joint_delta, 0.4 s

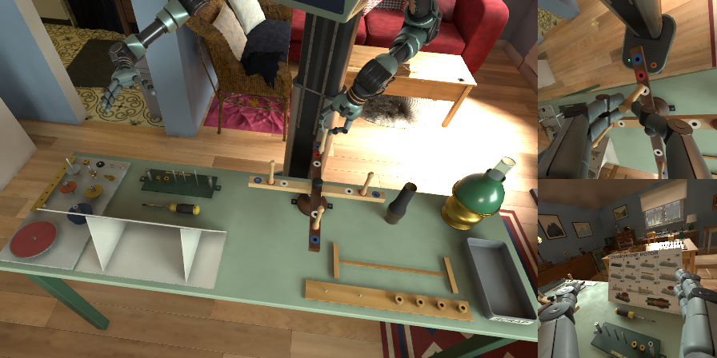R joints -4 41 63 139 -71 -13, 487 -376 318, 60 79 -7, 78 -61 -17, 126, tips 0 -75 146, 12 74 147, -12 74 147. L joints -52 7 141 25 -85 -78, 164 164 248, 5 -36 -93, -12 92 -36, 8, tips 0 13 145, 12 -12 146, -12 -12 146. Torso joints 931. Base. Camera 944 404 916, -56 -32 -76, -55 84 5

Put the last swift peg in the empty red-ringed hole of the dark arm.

R499500502500501500500i500500500m500500500 L502406464446464320492t500491497i500507498m500507497 B500500500
